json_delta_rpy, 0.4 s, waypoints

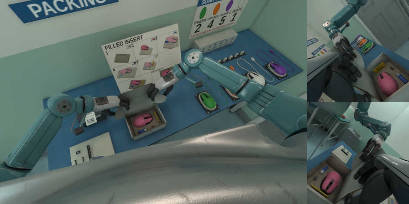R 387 -105 159, -4 25 -97, -14 96 26, 42, tips 14 18 125, 21 75 125, 4 75 125. L 353 73 161, 5 -25 -97, -22 94 -25, 42, tips 14 -18 124, 21 -75 125, 4 -75 125. Base. Head -13 62. Camera 92 -14 685, 46 -10 -88, -22 -97 0

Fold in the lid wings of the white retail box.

{"right": {"position": {"x": -10.2, "y": 12.6, "z": -0.3}, "rotation": {"roll": -0.2, "pitch": 0.1, "yaw": -15.9}, "grip": 0.43, "thumb": {"thumb_x": 1.6, "thumb_y": 1.4, "thumb_z": 0.0}, "index": {"index_x": 0.0, "index_y": -0.3, "index_z": 0.1}}, "left": {"position": {"x": -4.7, "y": -16.0, "z": -0.8}, "rotation": {"roll": 0.0, "pitch": 0.0, "yaw": 15.8}, "grip": 0.42, "thumb": {"thumb_x": 1.9, "thumb_y": -1.8, "thumb_z": 0.0}, "index": {"index_x": 0.0, "index_y": 0.2, "index_z": 0.2}, "middle": {"middle_x": 0.5, "middle_y": -0.3, "middle_z": 0.1}}, "base": {"forward": -0.2, "left": -0.7, "turn_left": 0.0}}
